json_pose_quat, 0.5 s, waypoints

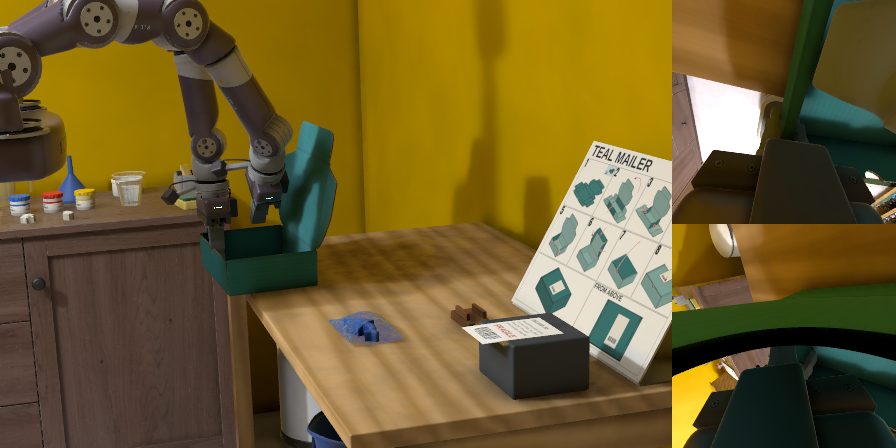R 519 103 874, -4 61 -79, 4 -79 -62, 0. L 432 112 799, 0 0 -100, 6 -100 0, 13. Base. Camera 133 -2035 1322, 24 95 -21, 97 -25 -4
{"right": {"position": [0.519, 0.103, 0.874], "rotation": [0.326, -0.945, -0.025, 0.010], "gripper": 0.000}, "left": {"position": [0.432, 0.112, 0.799], "rotation": [0.002, 1.000, 0.030, 0.001], "gripper": 0.013}, "base": [0.000, 0.000, 0.000]}

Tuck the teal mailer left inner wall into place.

{"right": {"position": [0.518, 0.112, 0.847], "rotation": [0.337, -0.941, -0.026, 0.007]}, "left": {"position": [0.432, 0.111, 0.799], "gripper": 0.007}}
